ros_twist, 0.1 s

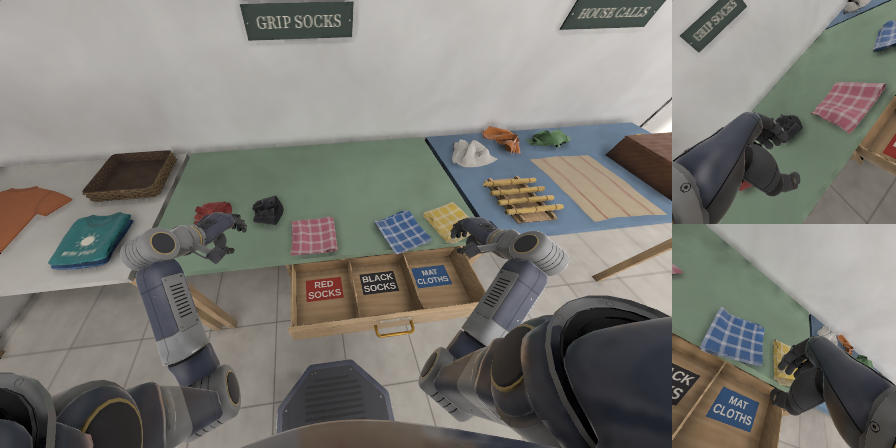R 426 -414 934, 18 -1 -98, 98 -5 18, 31, tips 15 23 124, 21 70 126, 4 70 125, -13 70 122, -27 72 109. L 499 234 955, 20 -8 -98, -90 38 -21, 52, tips 15 -13 124, 21 -81 126, 4 -80 125, -12 -81 122, -27 -83 109. Base. Camera 103 -9 1491, 61 -7 -79, -12 -99 0

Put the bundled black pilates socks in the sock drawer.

right_twist: {linear: {x: -0.003, y: 0.000, z: 0.002}, angular: {x: 0.00, y: -0.03, z: 0.00}}
right_gripper: {position: 0.032}
right_thumb: {thumb_x: 0.000, thumb_y: 0.000, thumb_z: 0.000}
right_index: {index_x: 0.000, index_y: 0.000, index_z: 0.000}
right_middle: {middle_x: 0.000, middle_y: 0.000, middle_z: 0.000}
right_ring: {ring_x: 0.000, ring_y: 0.000, ring_z: 0.000}
right_little: {little_x: 0.000, little_y: 0.000, little_z: 0.000}
left_twist: {linear: {x: -0.003, y: 0.000, z: 0.002}, angular: {x: 0.00, y: 0.00, z: 0.00}}
left_gripper: {position: 0.052}
left_thumb: {thumb_x: 0.000, thumb_y: 0.000, thumb_z: 0.000}
left_index: {index_x: 0.000, index_y: 0.000, index_z: 0.000}
left_middle: {middle_x: 0.000, middle_y: 0.000, middle_z: 0.000}
left_ring: {ring_x: 0.000, ring_y: 0.000, ring_z: 0.000}
left_little: {little_x: 0.000, little_y: 0.000, little_z: 0.000}
cmd_vel: {linear: {x: 0.162, y: 0.000}, angular: {z: 0.00}}
